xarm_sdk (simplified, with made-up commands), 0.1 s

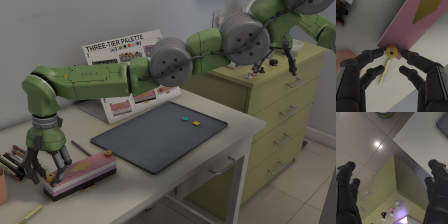R 436 -259 203, 0 0 -100, 60 80 0, 126, tips 18 -74 147, 18 74 147, -18 74 147, -18 -74 147. L 414 666 75, -4 5 -100, -74 -67 0, 29, tips 18 22 147, 18 -23 146, -18 -22 147, -18 23 147. Base. Camera -418 964 695, 69 -57 -44, -61 -79 6
right.set_servo_cartesian([436.1, -258.6, 203.3, 179.9, -0.1, 143.0])
right.set_gripper_position(850)
right.move_thumb(18.4, -73.8, 146.7)
right.move_index(18.4, 73.7, 146.7)
right.move_middle(-18.4, 73.7, 146.7)
right.move_ring(-18.4, -73.7, 146.7)
left.set_servo_cartesian([414.3, 666.0, 75.2, -180.0, 3.6, -47.6])
left.set_gripper_position(198)
left.move_thumb(18.4, 22.5, 146.7)
left.move_index(18.4, -22.8, 146.5)
left.move_middle(-18.4, -22.0, 146.9)
left.move_ring(-18.4, 22.5, 146.7)
base.move(0.0, 0.0, 0.0)

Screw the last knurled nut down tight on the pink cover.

right.set_servo_cartesian([436.0, -258.8, 203.4, 179.8, -0.1, 143.0])
left.set_servo_cartesian([409.8, 658.9, 75.9, -180.1, 3.7, -18.3])
left.set_gripper_position(197)
left.move_index(18.4, -23.1, 146.3)
left.move_middle(-18.4, -22.2, 146.8)
left.move_ring(-18.4, 21.9, 146.7)
base.move(-0.1, 0.0, 0.0)
